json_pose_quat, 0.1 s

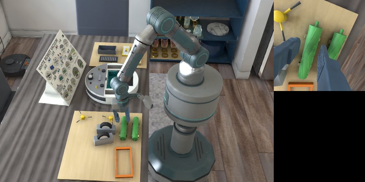R 390 298 821, -15 0 -99, -99 2 15, 41. Base. Camera 338 1475 2103, 0 -74 -67, -100 -2 2
{"arm": {"position": [0.390, 0.298, 0.821], "rotation": [0.053, 0.700, -0.711, -0.052], "gripper": 0.041}, "base": [0.000, 0.000, 0.000]}

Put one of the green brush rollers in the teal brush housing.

{"arm": {"position": [0.389, 0.299, 0.802]}}
